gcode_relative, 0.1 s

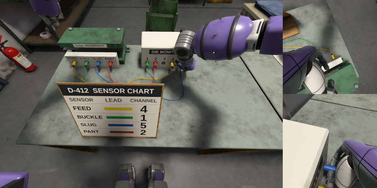R 600 -213 39, 42 25 -87, -8 -95 -31, 2, tips 15 35 105, 18 57 107, 7 46 62, -10 43 55. L 597 307 321, 80 31 -52, 57 -13 81, 15, tips 17 -26 106, 17 -69 108, 6 -43 74, -10 -40 66. Base. Head 0 59. Camera 150 0 487, 51 0 -86, 0 -100 0

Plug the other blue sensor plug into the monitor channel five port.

T1 G91 G1 X-1.7 Y-0.1 Z-1.0 A0.0 B0.0 C0.0 S0.0
T2 G91 G1 X0.0 Y0.0 Z0.0 A0.0 B0.0 C0.0 S15.6
